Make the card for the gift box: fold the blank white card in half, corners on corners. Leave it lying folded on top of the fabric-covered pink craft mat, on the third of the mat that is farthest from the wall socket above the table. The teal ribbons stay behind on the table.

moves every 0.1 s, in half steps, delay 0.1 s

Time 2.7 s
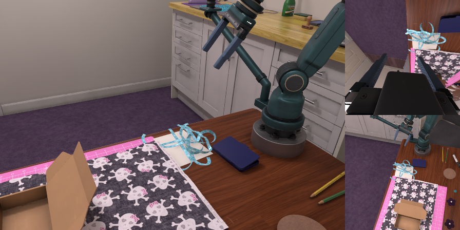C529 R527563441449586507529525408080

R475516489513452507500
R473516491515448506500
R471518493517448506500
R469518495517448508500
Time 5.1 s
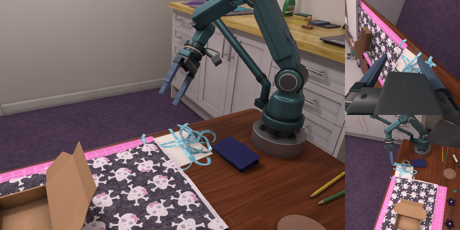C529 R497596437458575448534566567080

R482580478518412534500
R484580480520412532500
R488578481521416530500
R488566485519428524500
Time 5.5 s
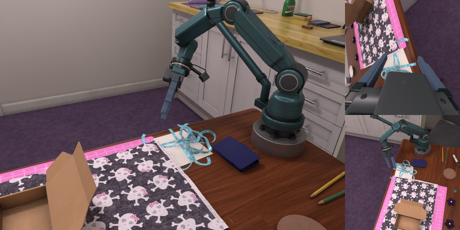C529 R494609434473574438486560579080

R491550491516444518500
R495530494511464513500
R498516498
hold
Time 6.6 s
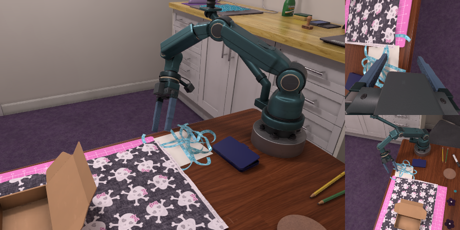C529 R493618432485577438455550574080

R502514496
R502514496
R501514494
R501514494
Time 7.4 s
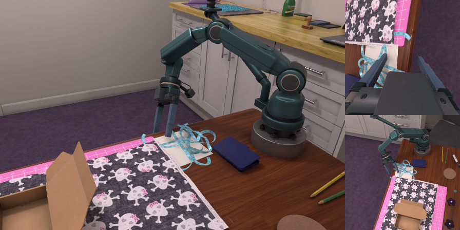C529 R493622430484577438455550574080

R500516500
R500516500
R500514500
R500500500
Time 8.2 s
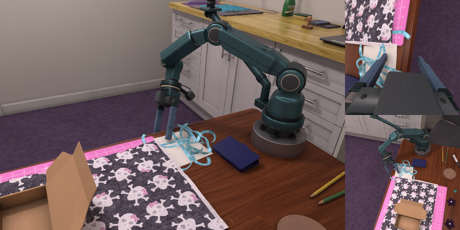C529 R494623430485577438455550574080

hold
R500502500
R498504502
R497504510
R494504521
R490504533
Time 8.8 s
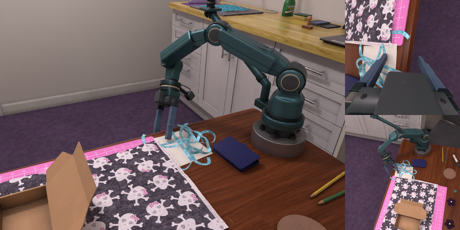C529 R493623431485577438455551573080

R486504542
R483504546
R483504548
R486504542
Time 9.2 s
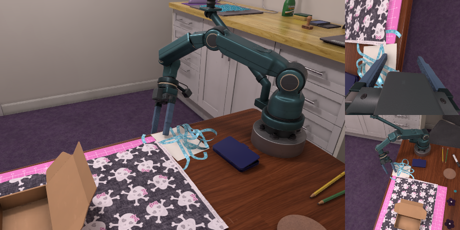C529 R491623439485577438455551573080

R490502533
R494496523
R495490513
hold
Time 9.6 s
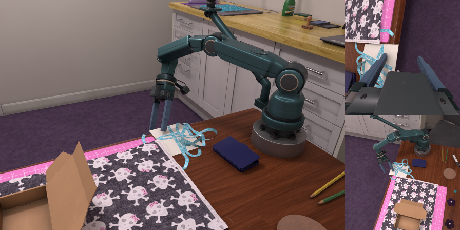C529 R490623442485577438455550574080

R498492502
hold
hold
hold
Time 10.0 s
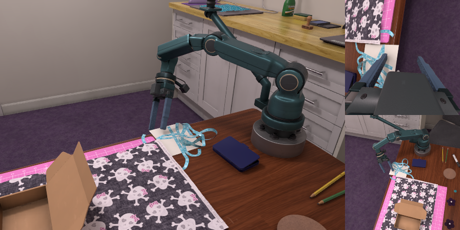C529 R490622442485577438455550574080

hold
hold
hold
hold
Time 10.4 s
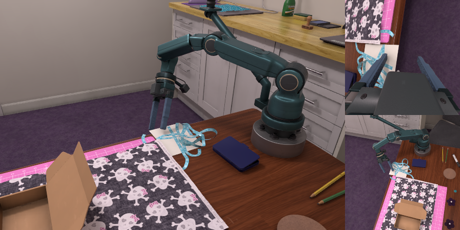C529 R490622442484577438455550574080

hold
R507492491498508498500
R512486483496516496478
R518486476494516497500
R517490474492510497472
R514494476494504497500
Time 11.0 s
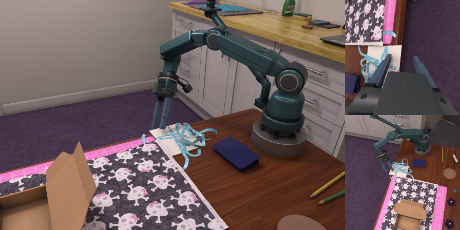C529 R491620440481576438461552576044

R510498483
hold
hold
hold
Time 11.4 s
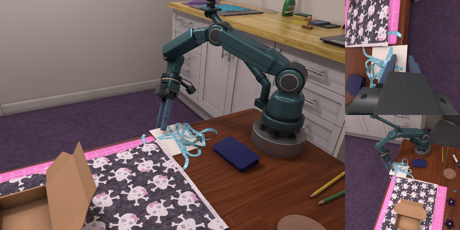C529 R493620437482575436462554575032

R500500498500500500480
hold
hold
R500504502502500500497
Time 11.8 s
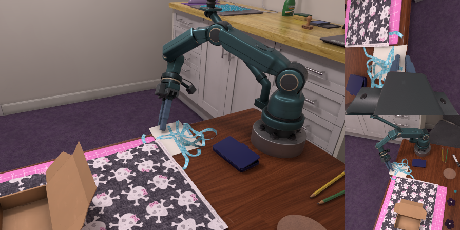C529 R493619437482574436462555574013

hold
hold
hold
hold
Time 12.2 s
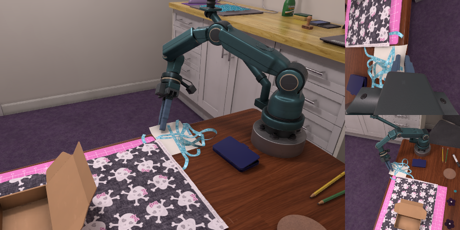C529 R493619437482574436462555574011

R500500500500500500500
R500500500500500500504
hold
R500500500500500500497
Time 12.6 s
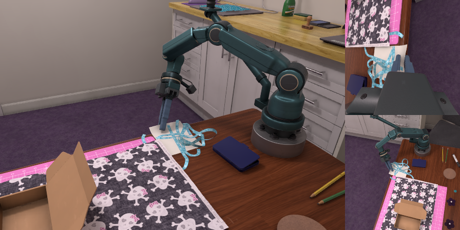C529 R493619437482574435462555574015

hold
R500500500500500500497
hold
hold
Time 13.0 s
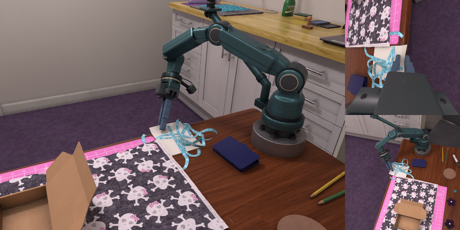C529 R493619437482574435462555574011

hold
hold
hold
R500496500502500500500
R502490498
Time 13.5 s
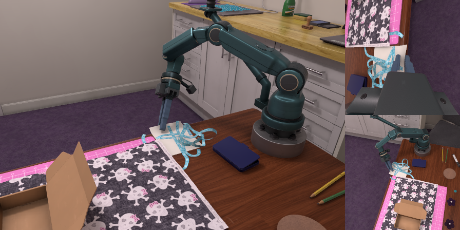C529 R493619437482574435462555574011

R505484493
R507480491502500500495
R509478491502500502495
R509480493
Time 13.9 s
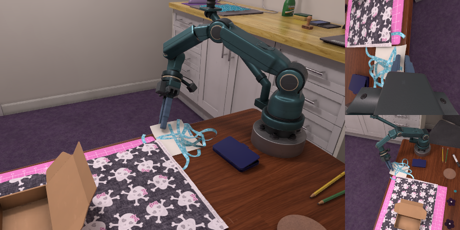C529 R494617436482575436462554575003

R508486495500500500495
hold
hold
hold
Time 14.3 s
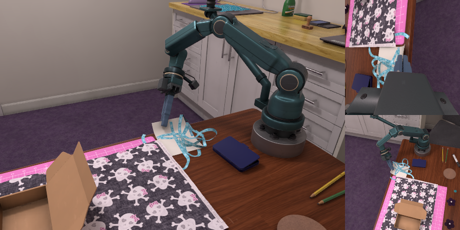C529 R495614435482575436462554575002

hold
hold
hold
hold
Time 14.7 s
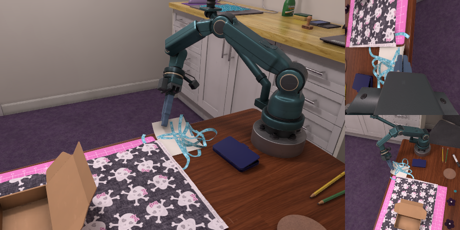C529 R495614435482575436462554575002

hold
hold
hold
hold
R502492496500498500500
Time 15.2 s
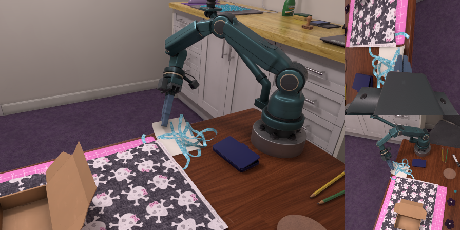C529 R495614435482575436462554575002

R505482491500494500500
R510466485500490500500
R516452480500488500500
R516438480500490500500
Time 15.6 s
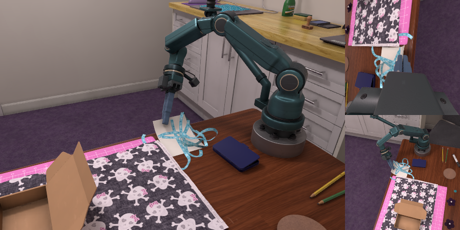C529 R496610433484575436459554574002

R514428482500492500500
R510424485504496504500
R510424485511498507500
R510426483519498512500
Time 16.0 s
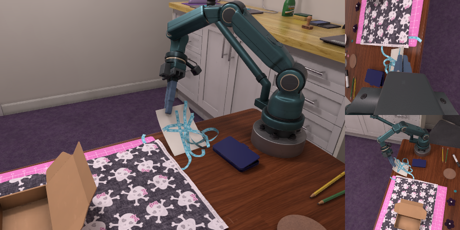C529 R499597430484577438456550574002

R512430481528498517500
R512432479535500522500
R513432474537500524500
R513434474537500524500
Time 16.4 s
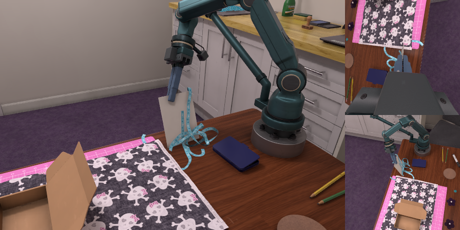C529 R500585426475585454451530582002

R511438475535498522500
R510450479528500517500
R506464483521500512500
R503480490511500507500
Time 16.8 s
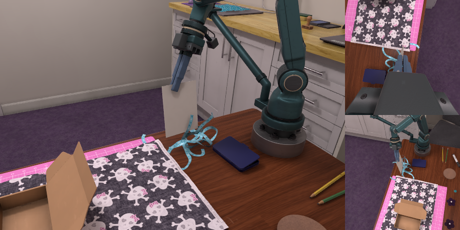C529 R502578423467588467449513585002

R502490496
hold
hold
hold
hold
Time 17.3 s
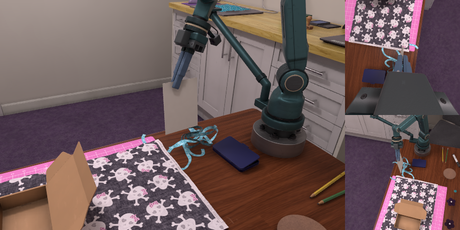C529 R502577423466589468448511585002

R495500487502500502500
R491500469504498502500
R481500438506496503500
R472500410509494505500
R466498387509494507500
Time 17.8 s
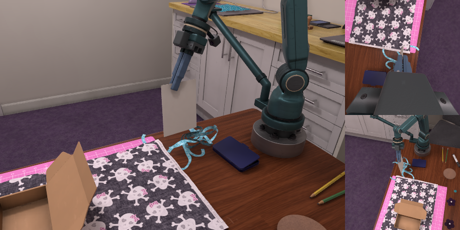C529 R500577417466589470447508585002

R460498376511494509500
R458498368511492509500
R457498366511492511500
R459500368509492509500
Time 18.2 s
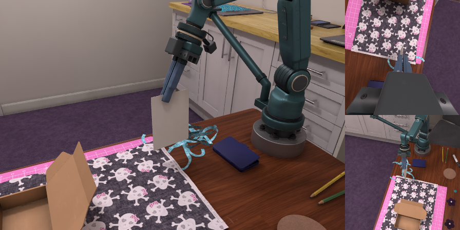C529 R494577398463590475444500583002

R462504375509494509500
R466512393509494509500
R472518412507496509500
R479520440507498507500
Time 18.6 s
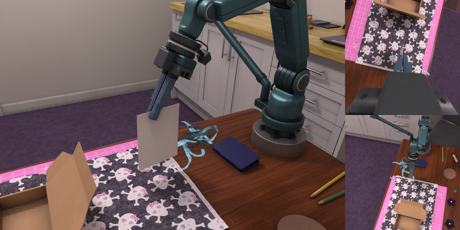C529 R488578377459589480441492581002

R486516463
R494512481
R497506492
hold
